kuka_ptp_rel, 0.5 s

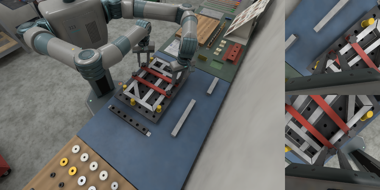R joints 95 -15 -91 97 -86 87 148, 386 227 99, 0 0 -100, -59 -81 0, 42. L joints 86 48 -81 99 88 -96 -146, 624 303 99, 0 0 -100, -28 -96 0, 42. Torso joints 677. Base. Camera 913 -157 755, -44 30 -85, 60 80 -2

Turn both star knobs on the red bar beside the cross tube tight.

R: PTP_REL {A1 -1.14, A2 -0.07, A3 0.72, A4 -0.23, A5 -0.77, A6 1.16, A7 -53.53}
L: PTP_REL {A1 -1.03, A2 -0.26, A3 1.26, A4 -0.22, A5 -0.58, A6 -0.94, A7 53.08}
SET_torso({t1 1.6})
